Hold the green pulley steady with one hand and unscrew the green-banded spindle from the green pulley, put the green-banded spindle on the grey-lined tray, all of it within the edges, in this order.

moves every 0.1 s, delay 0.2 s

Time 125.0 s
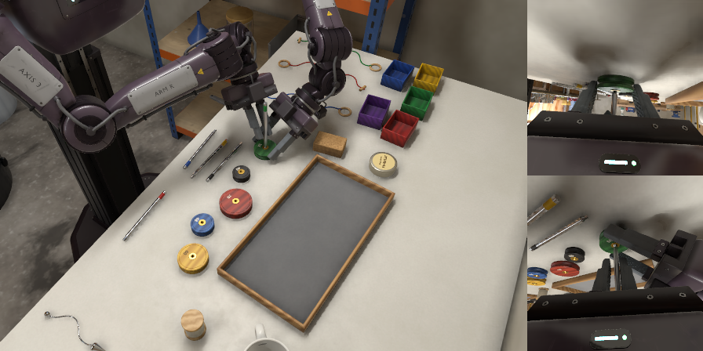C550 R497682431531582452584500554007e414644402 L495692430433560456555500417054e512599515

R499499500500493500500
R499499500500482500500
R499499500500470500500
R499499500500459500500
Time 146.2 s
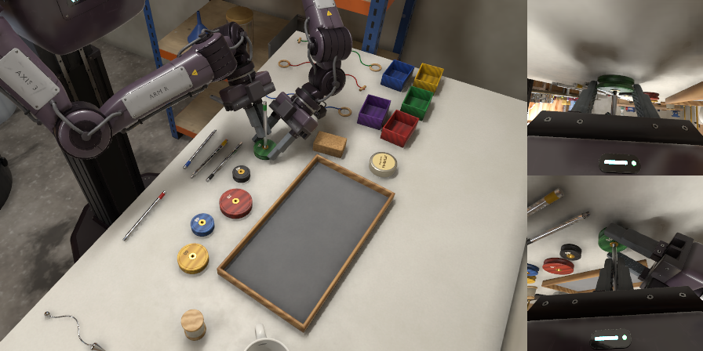C550 R497682431538582457575500566006e412644396 L495692430433560456556500417054e512599515

R499499500499452500500
R499500500499452500500
R499500500500452500500
R498499501500451500500
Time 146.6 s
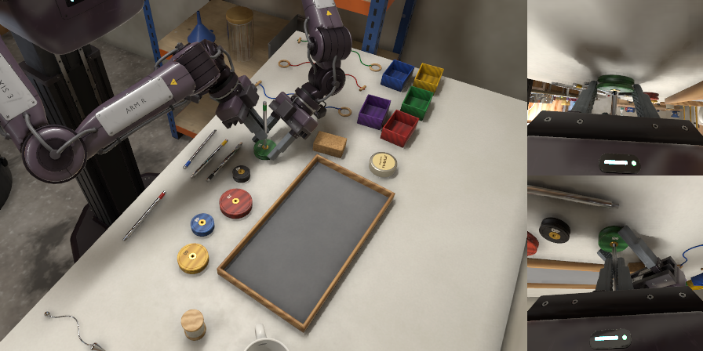C550 R497682431557582496507500600006e410629367 L495692430434560455556500417054e512599515

R498499501500452500500
R499500501500452500500
R499500501499452500500
R499500501499452500500
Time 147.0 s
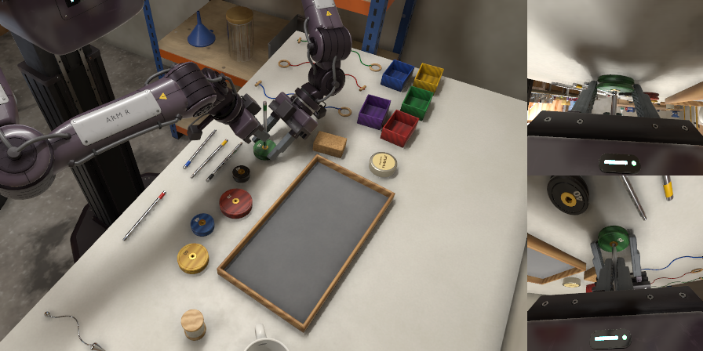C550 R497682431545582536437499578007e410618357 L495692430434560456556500417054e512599515

R498500501500453500500
R498500501500455499500
R497500501499457500500
R497500501499461500500
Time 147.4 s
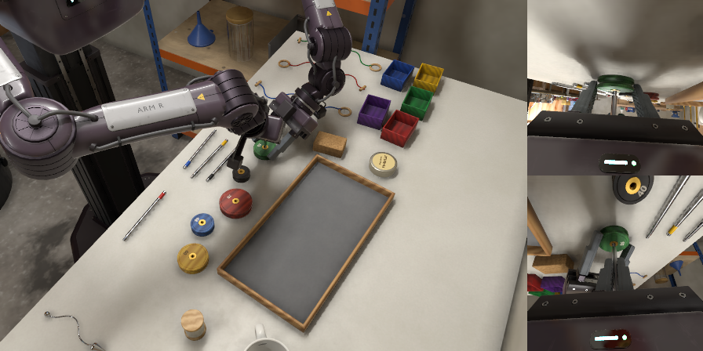C550 R497682431509581557401500516006e427606365 L495692430433560456556501417054e512599515

R497501501499468500500e540470559
R498500501499477499513
R498499500499487499500
R498499500499495499500e506494514
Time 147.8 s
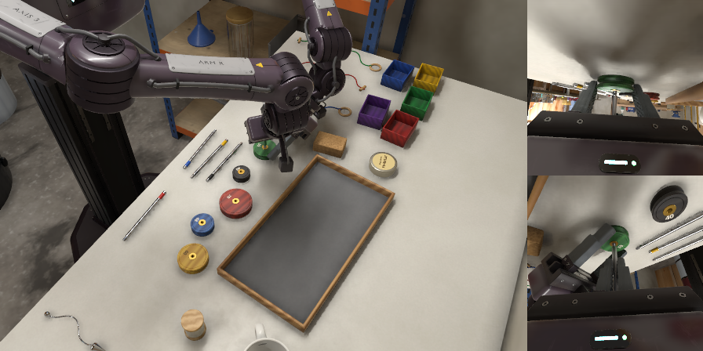C550 R497681431480581555406499466007e441596382 L495692430433560456555500417054e512599515

hold
hold
hold
R497499500500500500500
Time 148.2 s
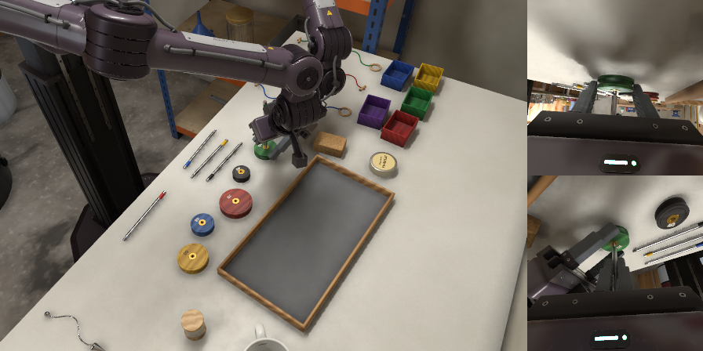C550 R497681431474582552411500455013e444592390 L496692430434560455555500417054e512599515

hold
hold
hold
R497500500
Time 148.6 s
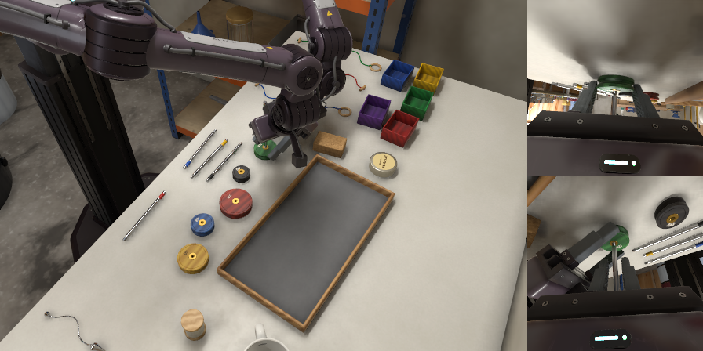C550 R497681431474582552411500455019e444592390 L495692430433560456555500417054e512599515

Re502507510
R497500501500502500500
R496501501500512500500
R496500500500523500500e476516450
R497499499500533500500e464523443
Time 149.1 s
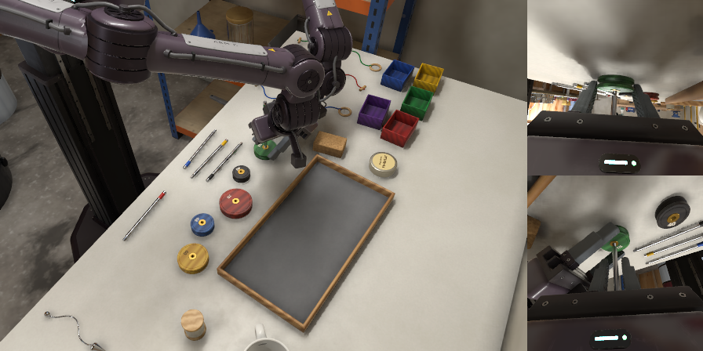C550 R497682432478582553407500462019e442596385 L496692430433560456555500417054e512599515

R498498500500540500500
R500497500500544500500
R500498501500548500500
R500499501500552500500
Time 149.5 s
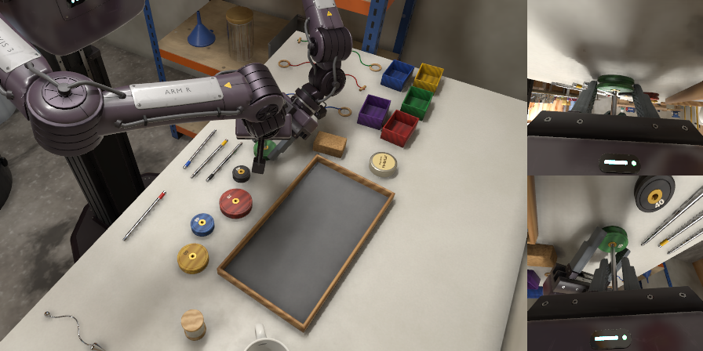C550 R497682431511582556402499520019e423608362 L495692430433560456555500417054e512599515

R499499500500554499500
R499500499500555499500
R499500499500555500500
R499500500500555500500
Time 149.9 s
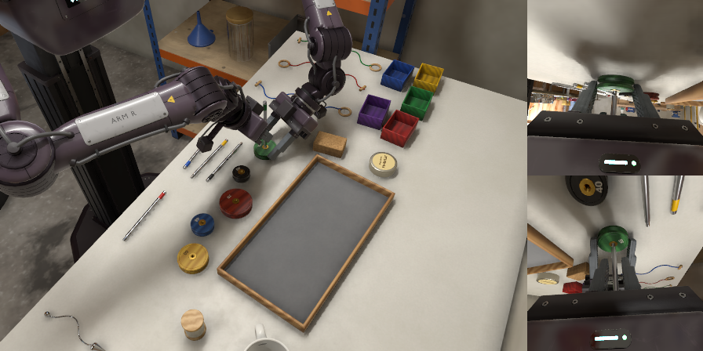C550 R497681431545582535439500579019e410619357 L495692430434560456555500417054e512599515

R500500501499555500500
R500499501499555500500
R500499501499556500500
R498500501499552500500
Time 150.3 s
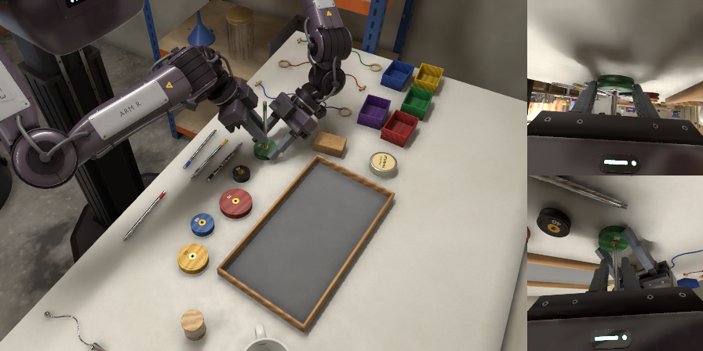C550 R497681431555582484530499595019e410639379 L495692430433560456555500417054e512599515

R497500501499542500500
R497500500499530500480
R498499500499515500500
hold
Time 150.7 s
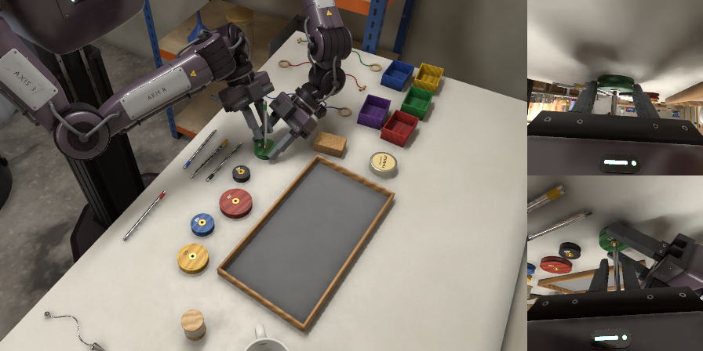C550 R497682431533582453582500557019e413644400 L495692430433560456555500417054e512599515

hold
hold
hold
R499500500500496500500
